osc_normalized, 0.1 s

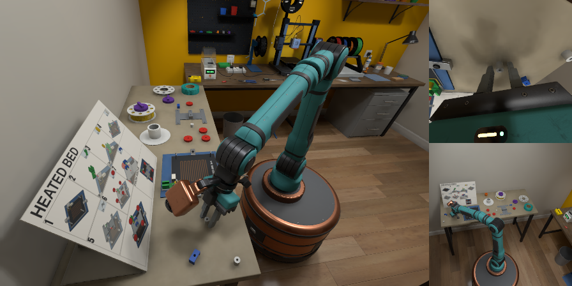R 460 573 21, 24 27 -93, -74 67 0, 30. Camera 424 906 563, 8 -79 -61, -99 -14 6

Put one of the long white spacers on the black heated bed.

[0.000, 0.000, 0.000, 0.000, 0.000, 0.000, 0.82]
